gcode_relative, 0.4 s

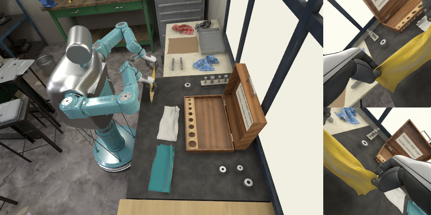R 436 53 134, 0 0 -100, 100 1 0, 0, tips 19 47 120, 25 61 126, 4 60 125. L 435 256 134, 0 0 -100, -100 -1 0, 0, tips 16 -51 119, 17 -62 125, 4 -56 122. Base. Camera 675 -815 1005, -13 63 -77, 99 6 -12

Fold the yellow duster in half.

T1 G91 G1 X-1.6 Y-0.3 Z0.9
T2 G91 G1 X-1.7 Y0.4 Z0.8
